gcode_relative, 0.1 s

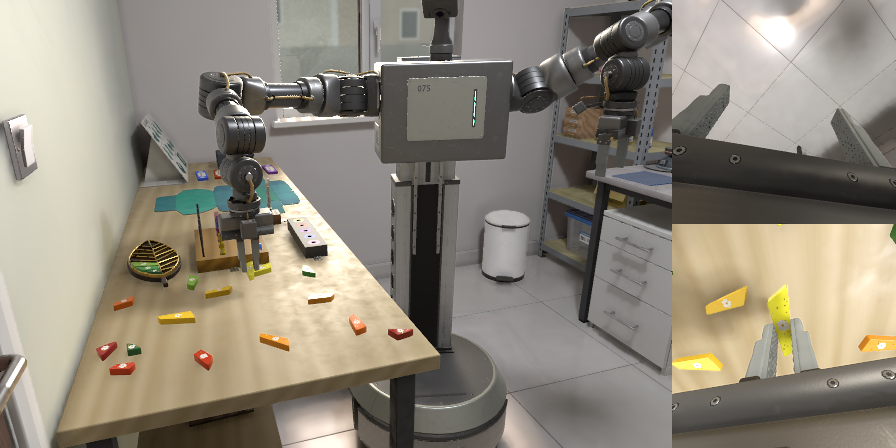R 489 -514 73, 0 0 -100, -29 96 0, 16. L 384 330 238, 0 0 -100, -66 75 0, 110. Base. Camera 1510 -354 515, -94 3 -33, 4 100 -3

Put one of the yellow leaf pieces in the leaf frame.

T1 G91 G1 X-8.9 Y-20.9 Z0.1 A0.0 B-0.2 C-7.2 S0.0
